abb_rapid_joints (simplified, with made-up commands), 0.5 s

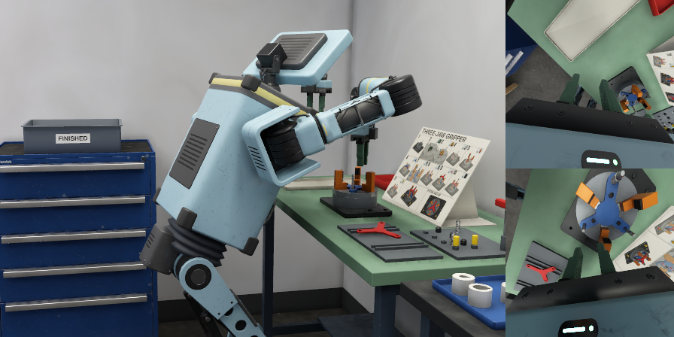R joints 141 17 -99 102 -69 83 132, 437 -22 174, 1 0 -100, 76 65 1, 28. L joints 149 59 -91 97 111 -114 -109, 455 359 306, 0 0 -100, 49 -87 0, 38. Torso joints 405. Base. Camera -628 -1768 487, 36 92 -17, 93 -36 1
T_ROB_R: MoveAbsJ [140.5,17.2,-99.1,102.4,-68.8,83.4,131.8], v10, fine, tool0;
T_ROB_R: g_MoveTo 28.1;
T_ROB_L: MoveAbsJ [149.0,59.1,-91.4,96.7,110.6,-113.9,-108.6], v10, fine, tool0;
T_ROB_L: g_MoveTo 38.3;
Set_torso [405.4];
Set_base [0.0,0.0,0.0];

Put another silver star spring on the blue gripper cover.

T_ROB_R: MoveAbsJ [143.5,39.6,-103.9,113.1,-70.1,85.3,132.8], v300, fine, tool0;
T_ROB_L: MoveAbsJ [148.9,59.1,-91.4,96.7,110.6,-113.9,-108.6], v10, fine, tool0;
Set_base [-0.2,0.2,0.0];
